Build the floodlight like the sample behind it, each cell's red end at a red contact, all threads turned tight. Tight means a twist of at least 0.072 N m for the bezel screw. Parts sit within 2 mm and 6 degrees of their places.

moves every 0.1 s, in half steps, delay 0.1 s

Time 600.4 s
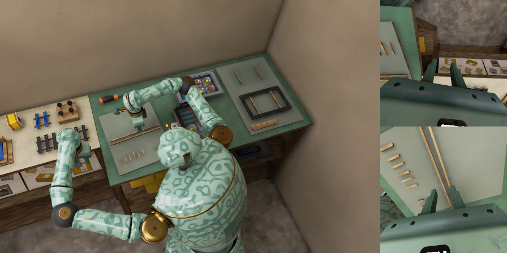C557 R454816447501600501466499594033e511781487 L396816399500600500401500483033e406772327

R503470500500500500500e512458489 L511446491e515456489
R497490503e504478493 L505474497502500501500e508478494
hold
L500500500
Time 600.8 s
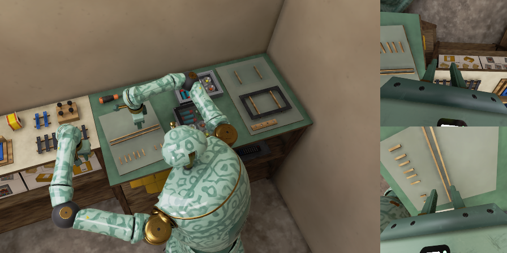C557 R455810447500600501466499594033e514771485 L398805397497600502401497483033e409763325

hold
L501496498
hold
L500496497
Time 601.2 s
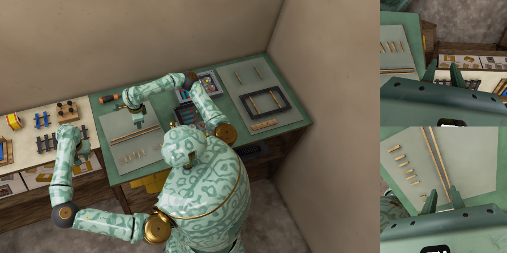C557 R454810447500600501466499594033e514771485 L398805397497600503401497483033e409763325

L497494492497500503500
L489490482498498506500
L482484474496496507500
L476478463495494509500e507474477
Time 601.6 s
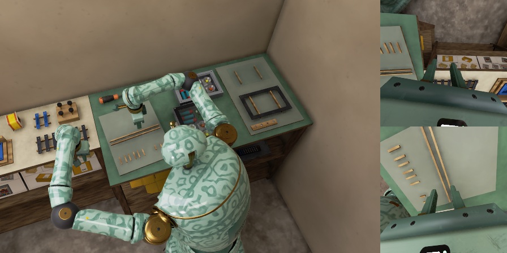C557 R454810447500600501466499594033e514771485 L396804395494600501402495483033e410762324

L471472454494494513500e509464471
L465466443493492515500e514460465
L461462432491490516500e517458459
L459458422490488515500e519460453
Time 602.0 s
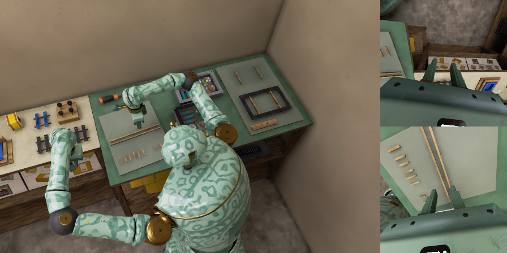C557 R454810447500600501466499594033e514771485 L390798385485599496404485478033e412756318

L461452411488486516500e526458443
L463452399490484515500e529460438
L466452389490482515500e533464431
L471454380491480513500e538468425
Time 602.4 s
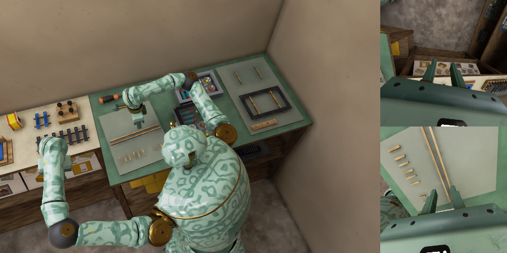C557 R454810447500600501466499594033e514771485 L381789365476596487409473470033e417748306

L478458373494480510500e542474420
L486464369495478506500e545482417
L496474367497478503500e548492417
L503486371499480502500e548502417
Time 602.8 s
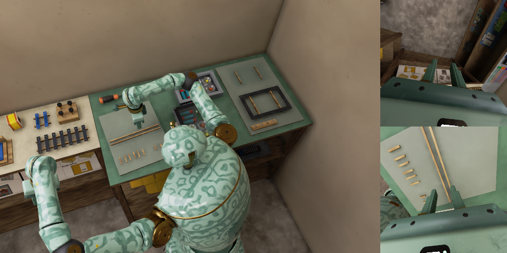C557 R454810447500600501466499594033e514771485 L377781339472594479416465458033e425743289

L512500376500482497500e546514419
L518510384504484493500e544526422
L525526397506488490500e541536427
L529538414508492488500e535544435
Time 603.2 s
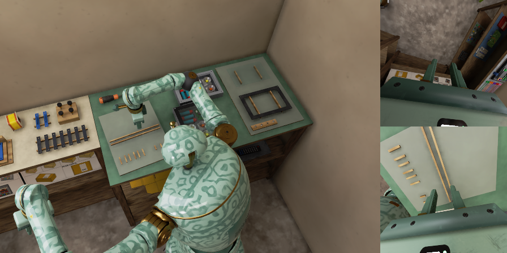C557 R454810447500600501466499594033e514771485 L380782314477595479421469447033e435746272

L532548432510496485500e528552443
L532554451512500484500e521560452
L532560472512506484500e511564462
L532562491512512484500
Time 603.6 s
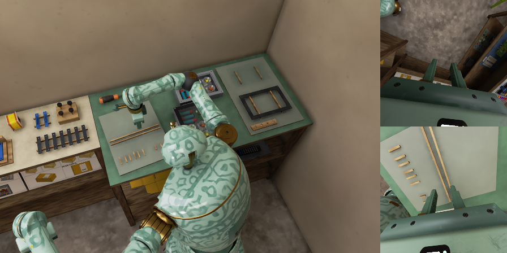C557 R454810447500600501466499594033e514771485 L387792301487598486419481444033e442757259

L530558508513516485500
L529554522512520486500e489564491
L527550536510524488500e482560500
L525542545509526489500e475556508
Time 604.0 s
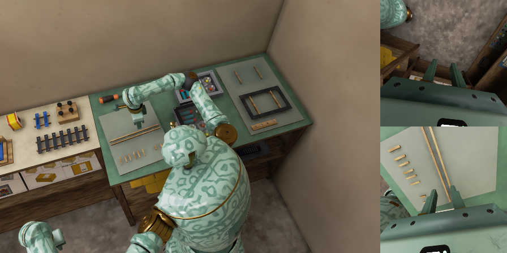C557 R454810447500600501466499594033e514771485 L392805304496600497412495454033e442771254

L524534549508528491500e473546513
L521526552507530492500
L520522554504530495500
L521514552503528497500e468526525
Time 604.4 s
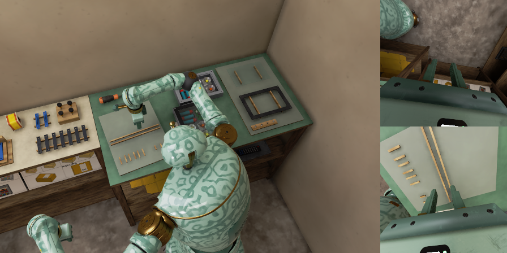C557 R454810447500600501466499594033e514771485 L397812314502600502404502473033e436781257

L521508550501526498500e469516526
L516502546502526501500e472510526
L514502541500524503500e476504522
L514500536499522502500e479500521
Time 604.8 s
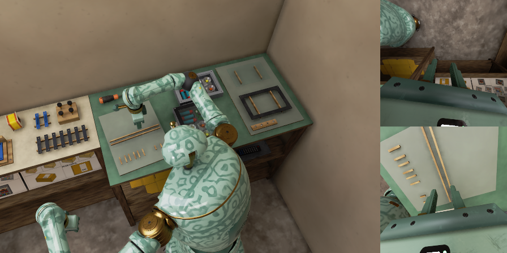C557 R454810447500600501466499594033e514771485 L400814324502600503400502492033e430785262

L514496530497518503500e482498518
L512496523497516503500
L508498518499514502500
L507498514499510502500
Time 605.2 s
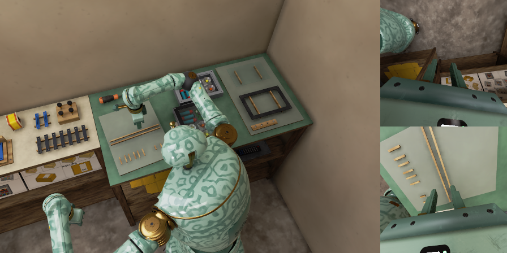C557 R454810447500600501466499594033e514771485 L402814331501600500400501505033e425785267

L505496510
L503496505500502500500
hold
L501500498
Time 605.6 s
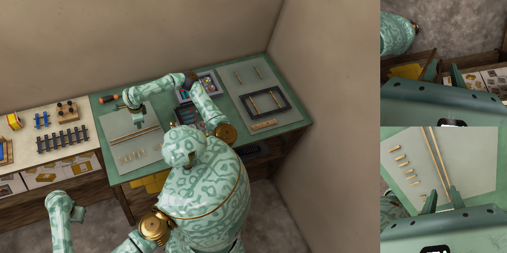C557 R454810447500600501466499594033e514771485 L403813332500600500400500509033e424785269

hold
hold
R496500502500520500500 L501498527500502500500e485490521
R492500506500546500500 L502500559500506500500e468486544
R487500512500570500500 L503500595500508503500e452482575
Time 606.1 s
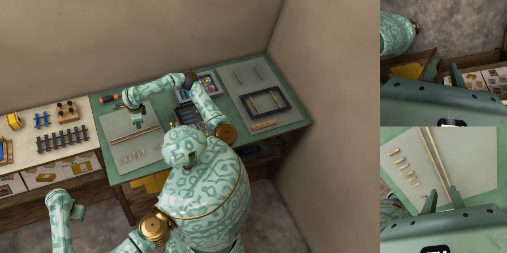C557 R454810447500600501476499597033e514771485 L403813336501600500400501510033e423785270

R484500515499586502500 L504502615502510501500e446484596
R481500516499596502500 L504502627500510500500
R483500517500600500500 L504504630500510500500
R481500516500600500500 L504506633502512501500
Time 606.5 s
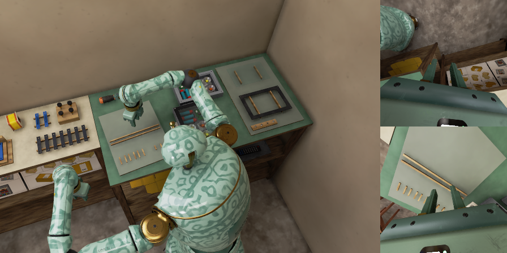C557 R450811450500600501538499593033e514766484 L403814360500600499401501517033e412782289

R481502516502600501500 L504506633502512501500
R481502516502600501500 L504506636502512501500
R483504517500600500500 L503506635502510501500e500512632
R483504517499600502500 L504506633504510501500
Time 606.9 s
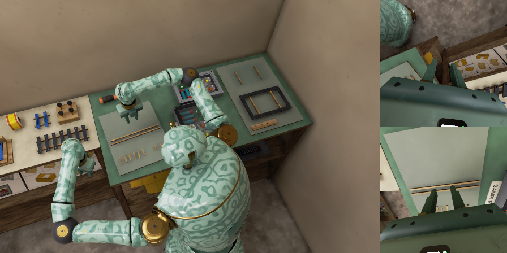C557 R446812454500600501590499544033e513760481 L403816388500600499403500525033e406781316

R481504516500600503500 L504504630504510501500
R481504516502600501500e489472480 L504502612502510501500
R481504516500600500500e491472479 L502500586502508501500
R481504516500600500500e490474478 L502500547
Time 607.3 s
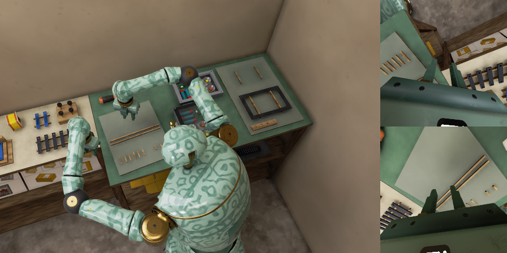C557 R442813458500600501596500472033e512754478 L403817413500600499405501532033e410782342

R481504516500600500500e486482480 L501500517
R483504514500600500500e485496487
R483504517500600500500e485506493
R483506517500600500500e489514498
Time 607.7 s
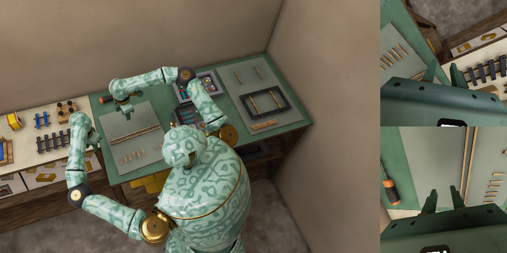C557 R438814461501600501553501415033e509751474 L403817417500600500405500533033e412783349

R481504516500600500500e484518500
R481504516500600500500e484520497
R481504516500600500500e488514495 L501498498
R483504517502600501500e485514495
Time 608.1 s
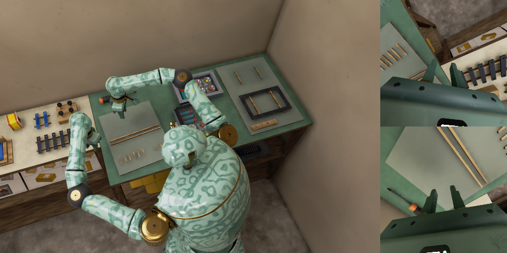C557 R433815465501600501483501401033e506754473 L403817417500600500405500533033e412783348

R483504517502600501500e484514494
R481502516500602500500e481520494
R483502514500602500500e482518493
R483502517500600500500e484516491
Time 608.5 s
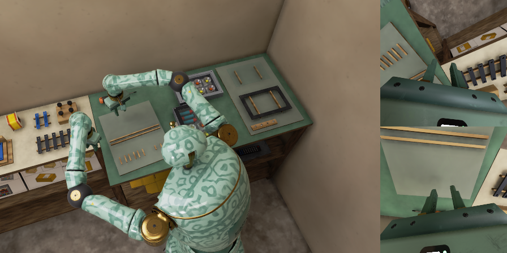C557 R430816468501600501422502438033e502757472 L403817417500600500405500533033e412783348

R483500517500598500500e482516490
R487498512500584500500e484514491
R489500509502564501500e489516498
R493498505502536501500
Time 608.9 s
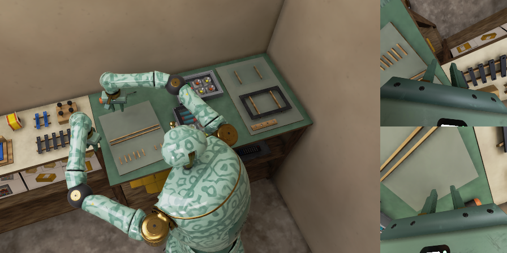C557 R426817471502600500400502498033e498761470 L403817417500600500405500533033e412783348

R499498502
R500498500500502500500
hold
hold
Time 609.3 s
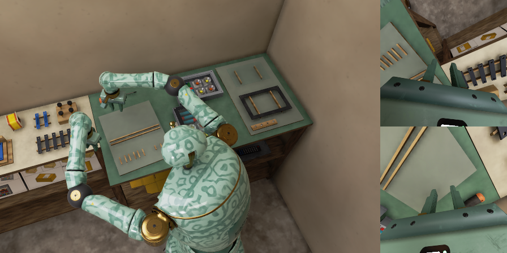C557 R425817472501600501400501509033e498762470 L403817417500600500405500533033e412783348

hold
hold
hold
L502496501
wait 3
B500499498
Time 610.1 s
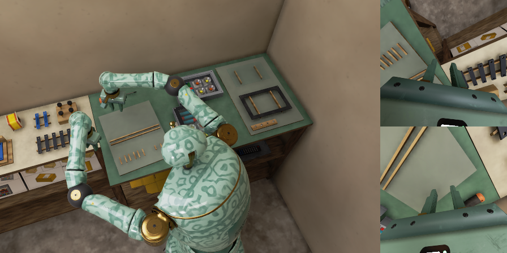C557 R425817472501600501400501509033e498762469 L403816417500600500405500533033e412783349

B500496490
R503500500 B499491480
B499486468
B498482458
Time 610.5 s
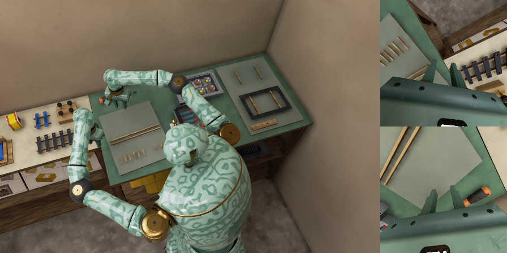C557 R432817478501600501401501512033e502762472 L407816424500600500407500536033e413783354

B498478448
B497474440
B497471433
B496468427
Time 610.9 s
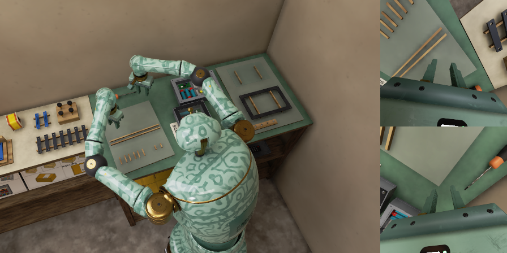C557 R460817502502600501404501528033e526762484 L428817453500600500414500551033e421783380

L501498498 B495466422
B495465419
B495465418
B495464418
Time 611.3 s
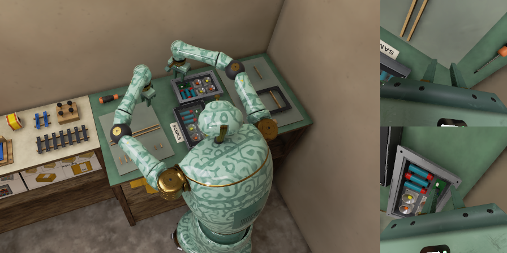C557 R508817529501600500413501549033e567762496 L465816488500600500427500569033e441783417

B495465419
B496467422
B496469427
B497471434
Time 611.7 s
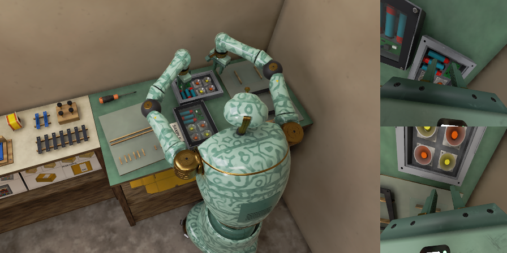C557 R561817544501600500427501568033e612762498 L510816514500600500445500584033e471783451

B497474441
B498478449
B498482459
B499487470
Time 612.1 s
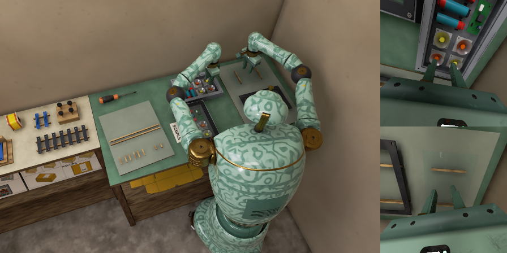C557 R600817546501600500439501579033e645762493 L545816526500600500460500592033e498783471

B499491480
hold
hold
hold
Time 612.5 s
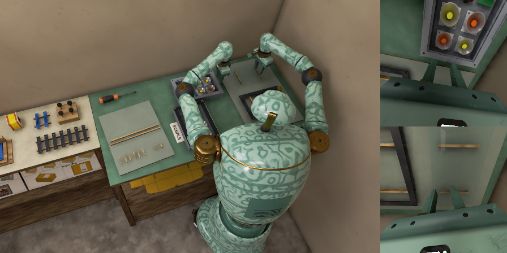C557 R612817546501600499443501582033e657762489 L556816528499600500464500593033e509783477

hold
hold
hold
hold
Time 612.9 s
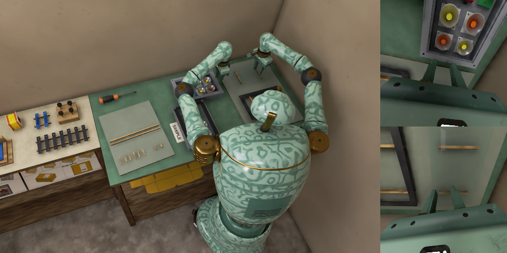C557 R611817546501600500443501582033e656762489 L555816528500600500464500593033e508783477

hold
Re494488498
Re491476492
Re488474492
Re484472491
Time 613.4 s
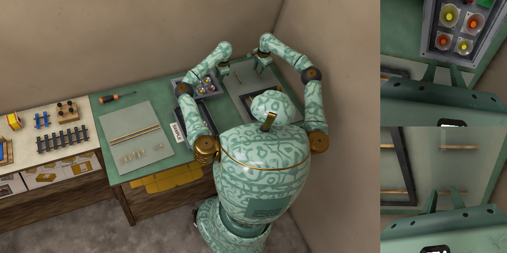C557 R611817546502600499443501582033e655760489 L555816528500600500464500593033e508783477

R498498499e484472488
Re488482492
hold
hold
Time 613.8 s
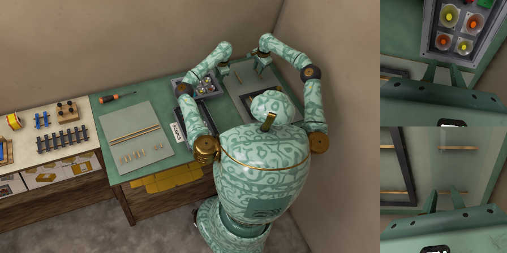C557 R611817546502600499443501582033e652755487 L555816528500600500464500593033e508783477

hold
hold
R524498515502508501500e511516509 L522500511
R549500535502518501500e519532511 L550502525
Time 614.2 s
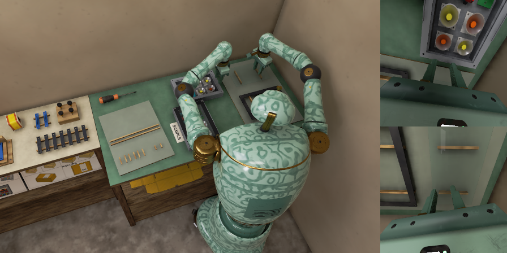C557 R611817546502600499443501582033e652755487 L555817528500600500464500593033e509783477

R573508550502526501500e518548518 L574506537
R578510554500528500500e506558518 L577508542
R567506547501524498500e491552513 L565504535
R548504533501518498500e479538509 L547500525
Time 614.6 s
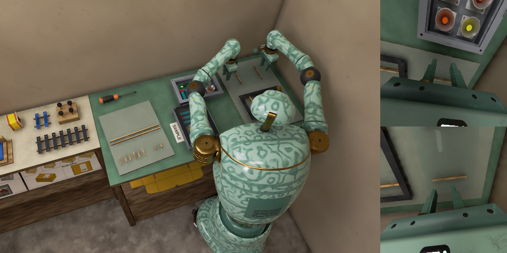C557 R624818555500600500457501590033e655764490 L568818535500600499464501593033e525782481

R525500517 L526498512
hold
hold
hold
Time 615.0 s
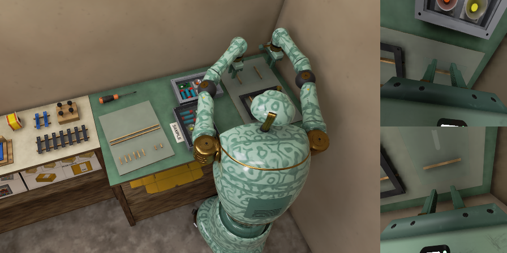C557 R631819560501600500464500593033e652769491 L575818539500600500464500593033e535781481

hold
R504514498500500500540 L497514503501500498540
R507530498500502500540 L495530503501502498540
R506540500500502500540e520528504 L496540502500502500540
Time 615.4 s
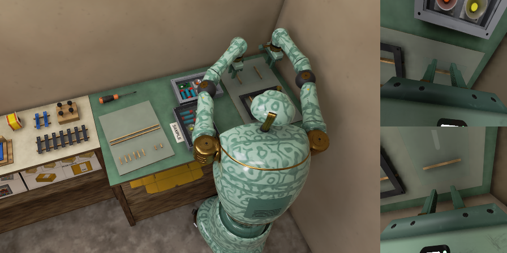C557 R631820560501600500464500593044e653770491 L574819539500600500464500593034e535782481

R503538500500500500517e515532505 L497540500500502500525
R501528498 L500530500
R500518497 L500518500
R495506496 L504506498
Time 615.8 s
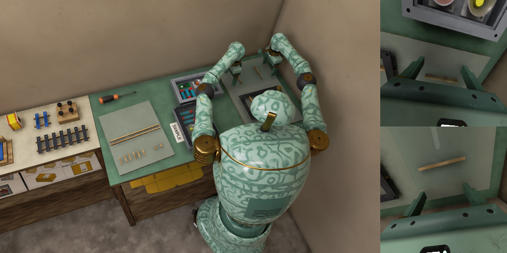C557 R631828560501600500464501593090e656775492 L574828540500600500466500594090e534787481

R493502496 L508502499
R491498495 L507500501
R493498496 L507498501
R493498496 L507498501
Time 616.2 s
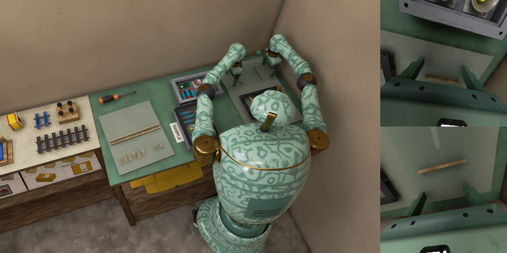C557 R630829560501600500464500593090e657775492 L575829540500600500466500594090e535788481

R490498497 L510496501
R488498495
hold
hold
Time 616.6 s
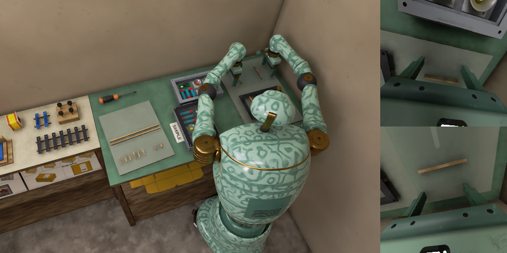C557 R631829560502600500465500594090e657775492 L575829540499600500466500594090e536787481

R487492494 L511492499
R485486495 L513486500
R484476494 L514476499
R481470491 L513468498
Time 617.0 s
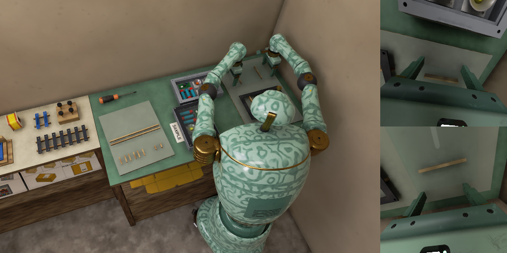C557 R631828560503600501465500594090e656774492 L575828540499600500466500594090e537787481

R476468488 L508466497
R469472484498500506500 L502468494501500496500
R465478483498500506500 L497474492
R466484481498500506500 L498482490
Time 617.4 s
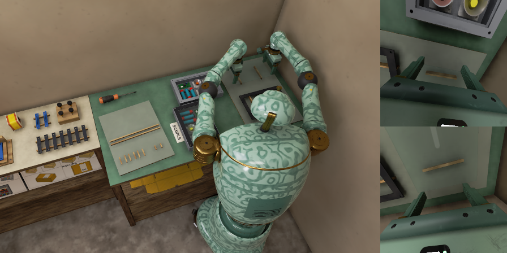C557 R630822559504600501466500594090e656772492 L574823540498600499467500594090e537783481

R471490485
L511494496
R481498491 L514496499502498494500
hold
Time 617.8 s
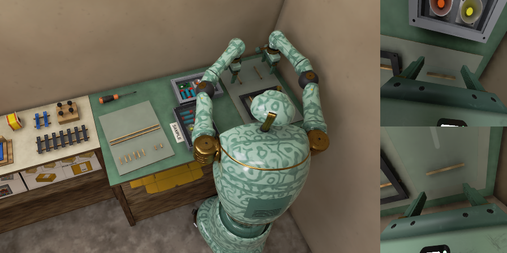C557 R628821558504600501466501594090e656770491 L571821539498600499467500595090e533783481

hold
hold
B499507501
B497518502
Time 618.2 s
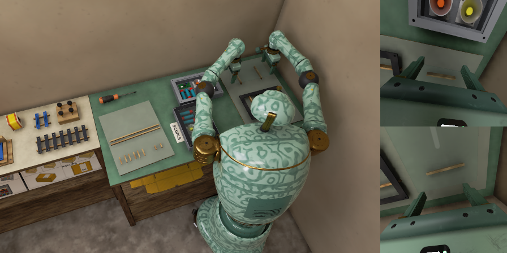C557 R627821557504600501466500594090e657770491 L571821539498600499468500595090e533783481

B494532504
B492543506
B490552506
B489559507
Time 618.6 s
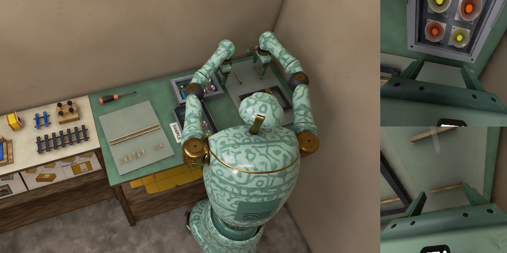C557 R611821554503600501465500594090e644770489 L555821534498600499466500594090e521783477

B488562507
B489562508
B489558507
R482498493 B490552506
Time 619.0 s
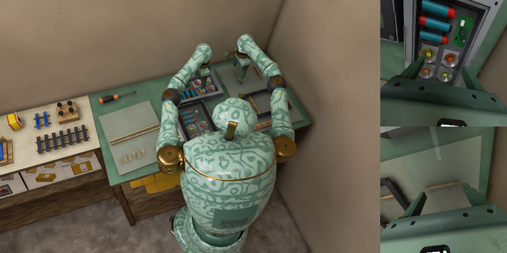C557 R582820547504600501463500593090e617770482 L526821526498600499464500593090e494783468

B492543505
B494532504
B497519503
hold
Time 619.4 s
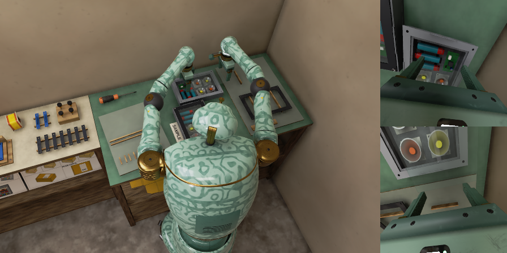C557 R563821542504600501462501592090e597770477 L508821520499600499463500593090e474783461

hold
hold
hold
hold
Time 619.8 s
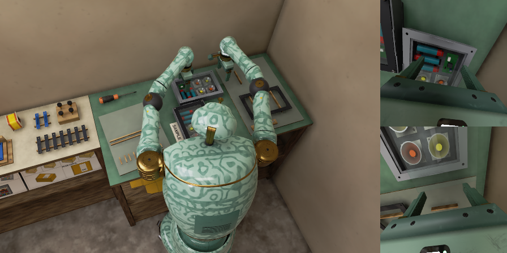C557 R563821542504600501462500592090e595770477 L508821520498600499463500593090e472783460

hold
hold
R467496477498502506500 L499496492501500496500
R452496464498504506500 L484496481501504496500
R443496456498504506500 L476496476502504494500
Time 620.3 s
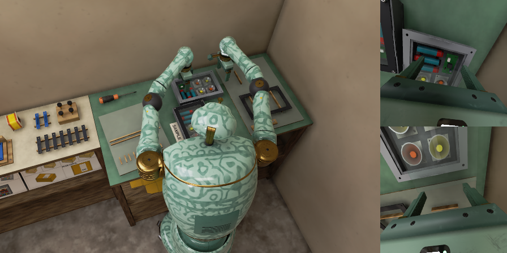C557 R562821541504600501462500593090e596770477 L507821520498600499464500593090e471783460

R444496457496504507500 L480494477502504494500
R459498468 L495494485
R472498481496500507500
hold
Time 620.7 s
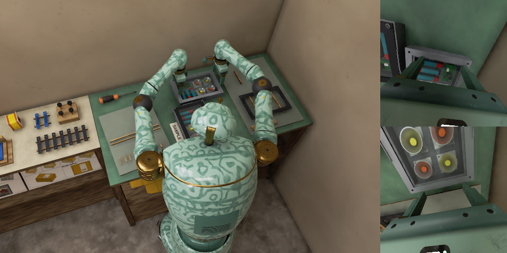C557 R555821535504600501466500594090e598768476 L499821516498600500467500594090e460785459

L517496499
hold
L515494497501498493500
R475496489492496506500 L512494492497496492500
R472498489488494505500 L509494487492494491500
